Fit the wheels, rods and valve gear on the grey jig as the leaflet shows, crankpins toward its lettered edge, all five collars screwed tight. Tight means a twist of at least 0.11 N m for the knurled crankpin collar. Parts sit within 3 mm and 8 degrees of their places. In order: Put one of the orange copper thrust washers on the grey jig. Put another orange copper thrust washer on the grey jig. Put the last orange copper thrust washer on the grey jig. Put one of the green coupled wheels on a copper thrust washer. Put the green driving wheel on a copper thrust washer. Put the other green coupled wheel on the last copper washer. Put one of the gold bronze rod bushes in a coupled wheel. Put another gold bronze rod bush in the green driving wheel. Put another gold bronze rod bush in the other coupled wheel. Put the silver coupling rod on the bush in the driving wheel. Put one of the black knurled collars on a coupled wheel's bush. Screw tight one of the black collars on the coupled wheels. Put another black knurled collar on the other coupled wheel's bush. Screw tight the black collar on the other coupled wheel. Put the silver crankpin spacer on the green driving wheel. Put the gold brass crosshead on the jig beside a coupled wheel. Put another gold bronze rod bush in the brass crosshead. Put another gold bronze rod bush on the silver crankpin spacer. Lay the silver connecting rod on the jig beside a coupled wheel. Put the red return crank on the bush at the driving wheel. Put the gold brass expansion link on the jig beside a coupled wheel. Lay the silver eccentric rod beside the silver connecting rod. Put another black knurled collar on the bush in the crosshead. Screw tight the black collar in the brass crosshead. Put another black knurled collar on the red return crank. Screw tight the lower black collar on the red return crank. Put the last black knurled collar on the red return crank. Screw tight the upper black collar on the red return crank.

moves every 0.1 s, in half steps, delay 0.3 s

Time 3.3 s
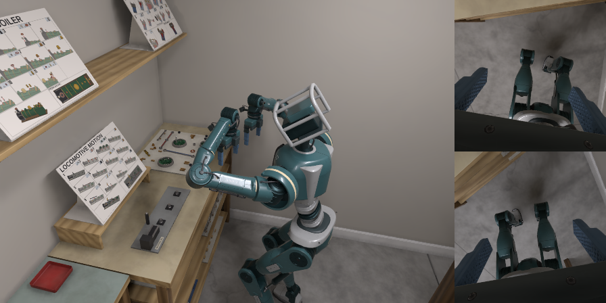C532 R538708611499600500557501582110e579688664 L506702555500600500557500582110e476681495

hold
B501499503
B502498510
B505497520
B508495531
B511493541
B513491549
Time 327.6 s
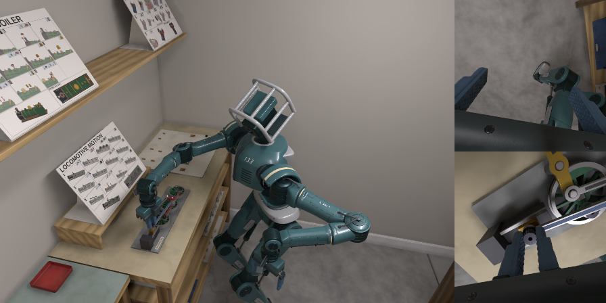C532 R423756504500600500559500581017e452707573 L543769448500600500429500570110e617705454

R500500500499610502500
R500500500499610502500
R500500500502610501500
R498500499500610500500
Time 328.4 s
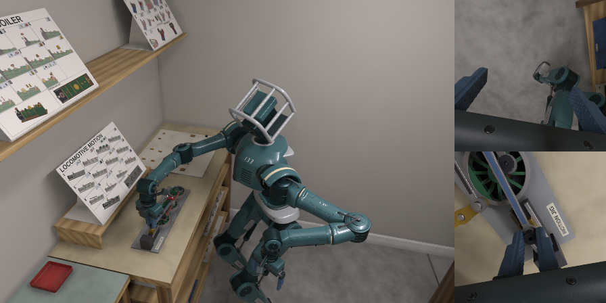C532 R423756504500600499573499432017e452708573 L543769448500600500429500570110e617705454

R500500500502610501500
R500500500499610502500
R500500500500610500500
R500500500500610500500
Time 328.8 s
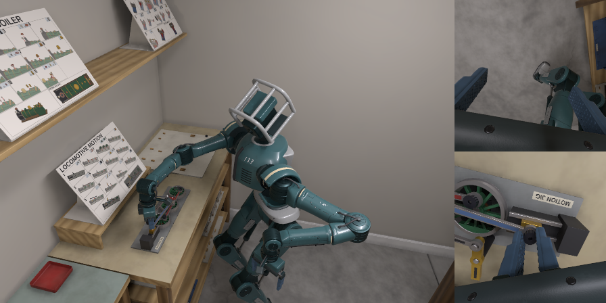C532 R423756504500600500502500400017e452710573 L543769448500600500429500570110e617705454

R500500500502610501500
R500500500502610501500
R500500500500608500500
R500500500500600500515
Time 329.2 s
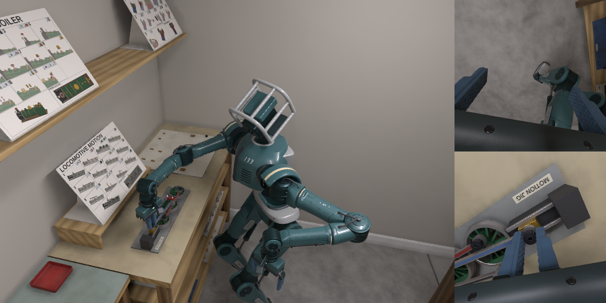C532 R423756504500600499430500428017e453711573 L543769448500600500429500570110e617705454

R500500500500564500506
R500500500500514500500
R500500500500456500500
R500500500500414500500
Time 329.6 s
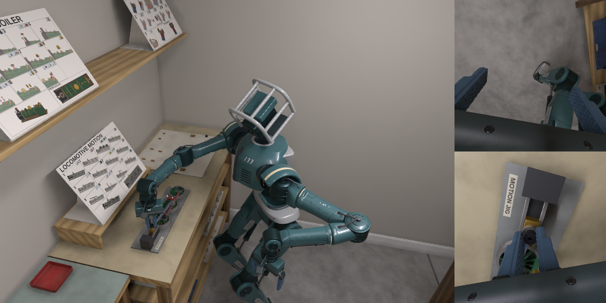C532 R423756504500600499401500484022e453711572 L543769448500600500429500570110e617705454

R500500500500396500500
R500500500500390500500
R500498500500392500500
R500500500500392500500
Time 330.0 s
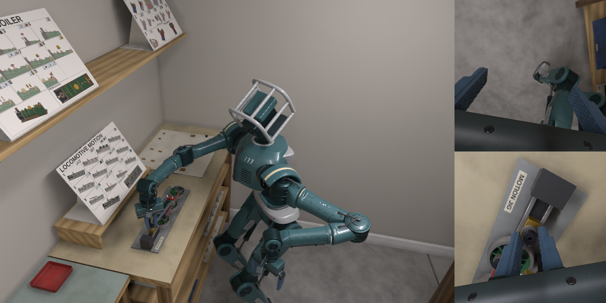C532 R423756504500600500414500449023e453711573 L543769448500600500429500570110e617705454

R500500500500390500500
R500500500501390498500
R500500500501392498500
R500500500500392500500
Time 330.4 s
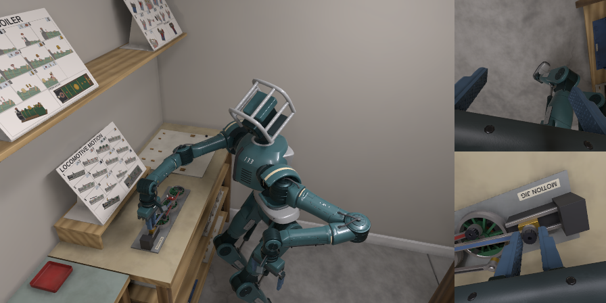C532 R423756504500600500485500401023e452709573 L543769448500600500429500570110e617705454

R500500500498392499500
R499500502498390499500
R500500500500390500500
R500500500500392500500
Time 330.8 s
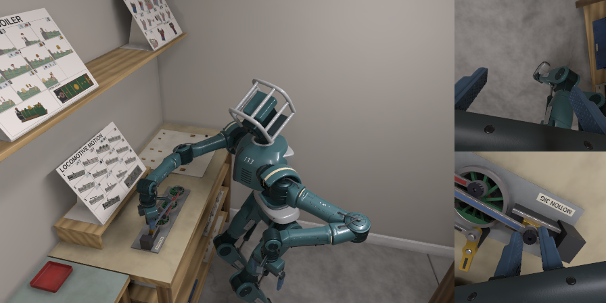C532 R423756504500600500551500414023e452708573 L543769448500600500429500570110e617705454

R500500500500390500500
R499500502500392500500
R500500500501390498500
R500500500501392498500
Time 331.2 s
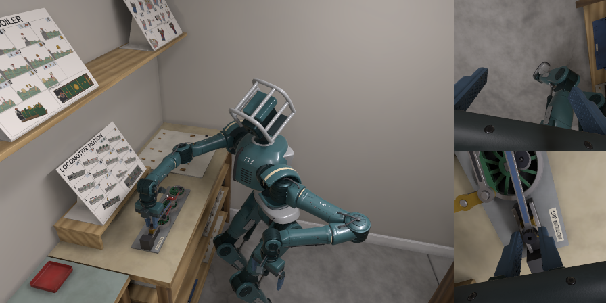C532 R423756504500600500597500475023e452708573 L543769448500600500429500570110e617705454

R500500500500390500500
R498500499500392500500
R500500500500392500500
R501500498501390498500e503504497
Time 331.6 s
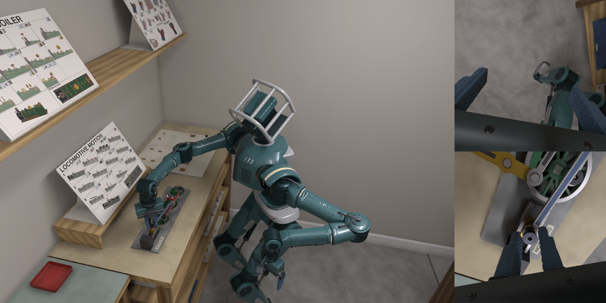C532 R423756504500600500586500551023e452707573 L543769448500600500429500570110e617705454

R500500500501392498500
R500500500501390498500
R500498500498390499500
R500500500498392499500
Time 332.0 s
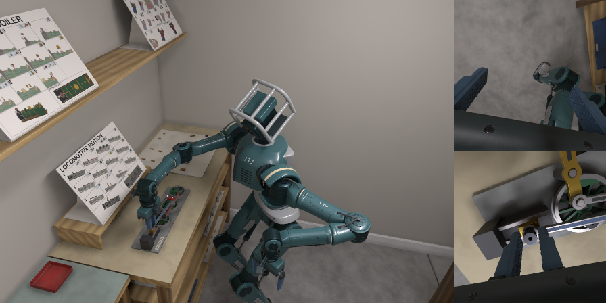C532 R423756504500600500525500597023e452706573 L543769448500600500429500570110e617705454

R500500500500392500500
R500500500500398500488
R500500500500430500500
R500500500500470500500
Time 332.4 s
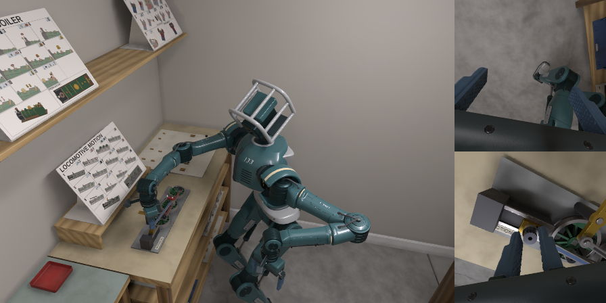C532 R423756504500600499442500581023e452706574 L543769448500600500429500570110e617705454

R500500500500492500500
hold
hold
R500500500500544500500
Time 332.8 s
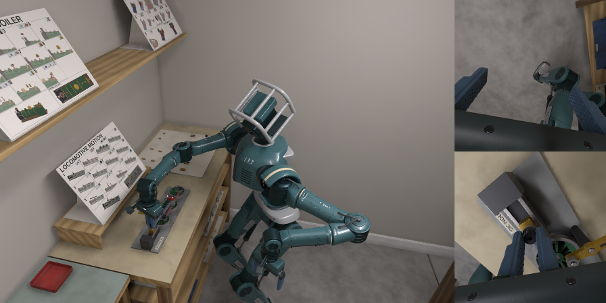C532 R423756504500600499419500558017e452706574 L543769448500600500429500570110e617705454

R500500500500588500500
R500500500500610500500
R500500500500608500500
R500500500500610500500
